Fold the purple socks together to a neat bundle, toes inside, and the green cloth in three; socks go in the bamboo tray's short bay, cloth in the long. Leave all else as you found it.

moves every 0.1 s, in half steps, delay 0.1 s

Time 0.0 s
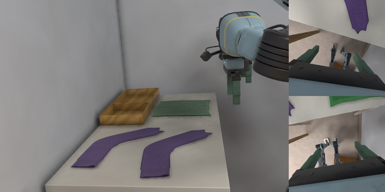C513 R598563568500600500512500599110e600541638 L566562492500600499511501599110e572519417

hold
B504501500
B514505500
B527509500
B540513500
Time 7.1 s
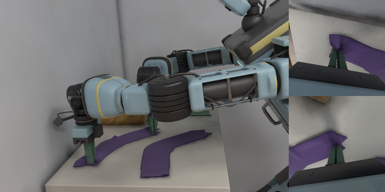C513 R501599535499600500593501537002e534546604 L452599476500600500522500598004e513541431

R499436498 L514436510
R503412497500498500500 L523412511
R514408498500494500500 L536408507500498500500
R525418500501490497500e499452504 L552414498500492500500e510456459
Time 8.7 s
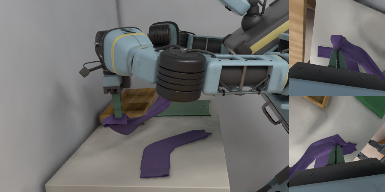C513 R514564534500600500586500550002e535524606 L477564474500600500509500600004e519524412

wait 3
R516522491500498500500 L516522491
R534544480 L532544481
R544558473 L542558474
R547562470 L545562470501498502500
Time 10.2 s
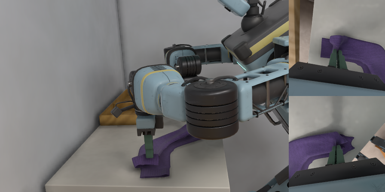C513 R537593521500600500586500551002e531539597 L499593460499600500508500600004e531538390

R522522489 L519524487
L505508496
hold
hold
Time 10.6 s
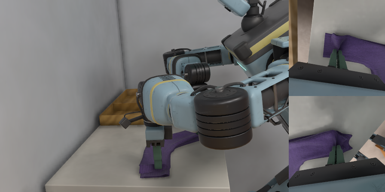C513 R542598518500600500586500551002e530543594 L504598457499600500508500600004e534541387

R500502500500500500532 L500500500500500500530
hold
hold
hold
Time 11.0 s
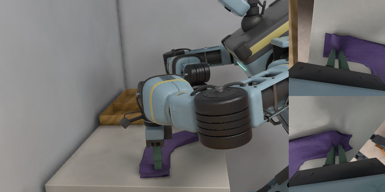C513 R542598518500600500586500551018e530543594 L504598457500600500508500600018e534541387

hold
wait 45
R500496500500500500506 L500496500500500500496
R498480501 L500474500
R496462499500500500506 L499450498499502498495
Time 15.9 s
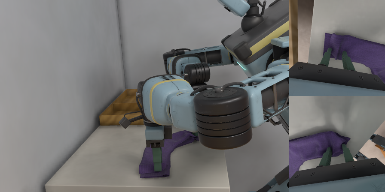C513 R542598518500600500586500551034e530543594 L504598457500600500508500600034e534540387

R485458492500496500500 L496434489499508498500
R472466484502490499500 L492430477500516500495e511466488
R456482476502484499500 L488434464500524500500
R446494471500480500500 L484440457500530500500
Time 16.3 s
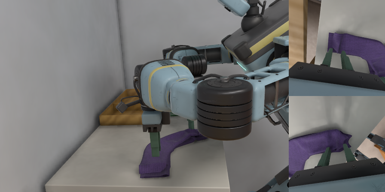C513 R538590517500600500584500554040e529539592 L503585455500600500514500599027e535535386

R441500469500478500500 L482442453500534500500
R441502467500476500500e492492471 L482444453498534501500
R441502467501476502500 L485444454498534501500
R441500469499478503500 L483444455500534500500
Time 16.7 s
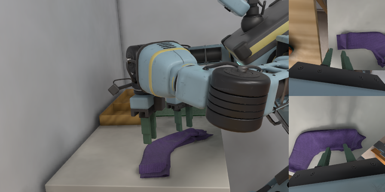C513 R526589510501600501574499567040e528537586 L499572445500600500538500593027e540531381

R449500473498482501500 L486450458499530498500
R459500478500486500500 L489460468498524501500
R475500489500492500500 L494478483498514501500
R491500497
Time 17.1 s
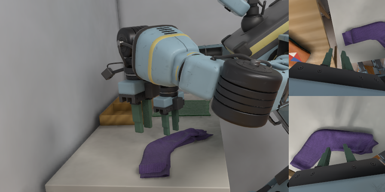C513 R515589504500600500564499577040e527537579 L496561436500600500558500582027e542528379

hold
hold
hold
hold
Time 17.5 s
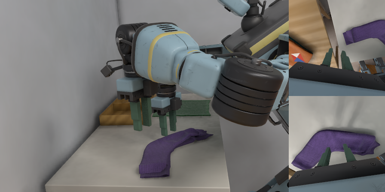C513 R514589504500600500563500578040e526537579 L496560435500600500559500581027e542527379

R499514504
R497536509501500502500
R495546510501502502500
R497538505
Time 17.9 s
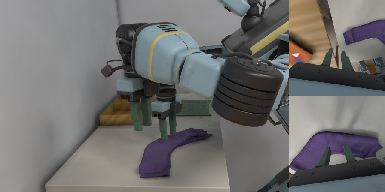C513 R513594505499600501563500578040e527539580 L496560435500600500559500581027e542527379

R500524500
R500514500
R500508500
R500508500
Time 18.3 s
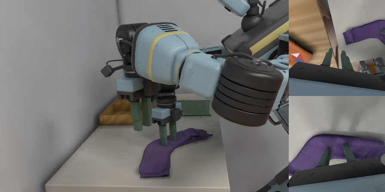C513 R513599505499600500563500577040e527543580 L496560435500600500559500581027e542527379

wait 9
R500506500500500500493
hold
R500506500499500498493
hold
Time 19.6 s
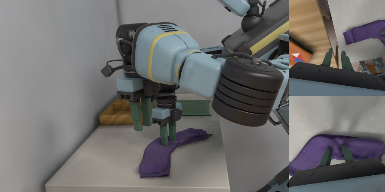C513 R513599505499600500563500577034e527543580 L496560435500600500559500581027e542527379

R500508500500500500493
hold
R501506502500500500493
hold
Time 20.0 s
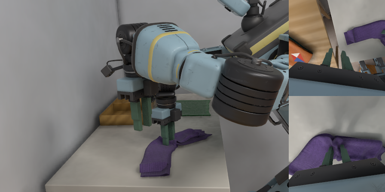C513 R513599505499600500563501577023e527543580 L496560436500600500559500581027e542527379

R500508500500500500493
hold
R500506500502500499496
hold
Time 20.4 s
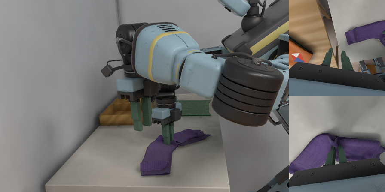C513 R513599505499600500563501577011e527543581 L496560436500600500559500581027e542527379

R501508502500500500497
hold
hold
hold
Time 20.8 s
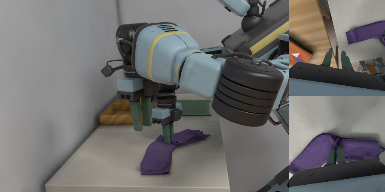C513 R513599505499600500563501577006e527543580 L496560435500600500559500581027e542527379

hold
R497472509503500503500
R494440519506500506500
R490412522509500508500
